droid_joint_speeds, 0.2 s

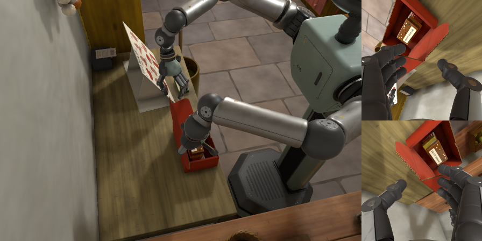R joints 115 25 -116 71 -67 43 -6, 639 -125 1103, -5 36 -93, -84 49 23, 53, tips 0 -36 145, 23 35 146, 0 35 147, -23 35 146. L joints 113 29 -112 74 -70 38 -4, 631 135 1103, -4 -36 -93, 82 52 -23, 54, tips 0 37 145, 23 -35 147, 0 -35 147, -23 -35 147. Torso joints 767. Base. Camera 796 666 1961, -14 -59 -79, -97 22 1

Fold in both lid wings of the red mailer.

[-0.27, -0.19, -0.15, -0.36, -0.01, 0.24, -0.12, 0.55, 0.000, -0.013, 0.000, 0.000, 0.012, 0.000, 0.000, 0.008, 0.000, 0.000, 0.008, 0.000, -0.24, -0.25, -0.17, -0.41, -0.04, 0.24, -0.18, 0.54, 0.000, 0.009, 0.002, 0.000, -0.014, 0.002, 0.000, -0.010, 0.000, 0.000, -0.012, 0.000, 0.000, 0.000, 0.000, 0.00]
